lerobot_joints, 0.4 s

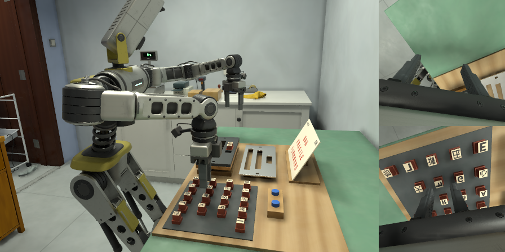R joints 105 68 -112 112 -87 80 -131, 401 -311 81, 0 1 -100, 11 99 1, 32. L joints 86 60 -75 96 89 -102 80, 455 323 153, 0 0 -100, 70 -71 0, 80. Torso joints 377. Base. Camera 505 -1027 448, -19 94 -28, 98 18 -5
{"right_j1.pos": 105.2, "right_j2.pos": 67.5, "right_j3.pos": -112.2, "right_j4.pos": 111.6, "right_j5.pos": -87.3, "right_j6.pos": 80.0, "right_j7.pos": -130.9, "right_grip.pos": 29, "left_j1.pos": 86.0, "left_j2.pos": 60.2, "left_j3.pos": -75.1, "left_j4.pos": 96.2, "left_j5.pos": 89.2, "left_j6.pos": -101.7, "left_j7.pos": 80.2, "left_grip.pos": 73, "t1.pos": 376.8, "forward.pos": 0.0, "left.pos": 0.0, "turn_left.pos": 0.0}

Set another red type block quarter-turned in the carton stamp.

{"right_j1.pos": 103.9, "right_j2.pos": 68.0, "right_j3.pos": -112.9, "right_j4.pos": 111.1, "right_j5.pos": -88.7, "right_j6.pos": 79.0, "right_j7.pos": -132.5, "right_grip.pos": 29, "left_j1.pos": 86.0, "left_j2.pos": 60.2, "left_j3.pos": -75.1, "left_j4.pos": 96.2, "left_j5.pos": 89.2, "left_j6.pos": -101.7, "left_j7.pos": 80.3, "left_grip.pos": 73, "t1.pos": 376.8, "forward.pos": 0.0, "left.pos": 0.0, "turn_left.pos": 0.0}
